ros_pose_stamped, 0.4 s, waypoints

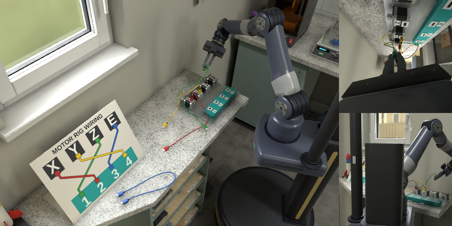R 471 -253 172, 30 67 -68, -95 15 -27, 11. Base. Camera 340 1107 1180, 16 -69 -71, -97 -23 0
pose: {position: {x: 0.4714, y: -0.2531, z: 0.1723}, orientation: {x: -0.633, y: 0.663, z: 0.152, w: 0.369}}
gripper: {position: 0.0110}
base: {forward: 0.0000, left: 0.0000, turn_left: 0.000}

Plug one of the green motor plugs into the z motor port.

pose: {position: {x: 0.4346, y: -0.2783, z: 0.1158}, orientation: {x: -0.518, y: 0.783, z: 0.188, w: 0.288}}
gripper: {position: 0.0000}
base: {forward: 0.0000, left: 0.0001, turn_left: 0.000}
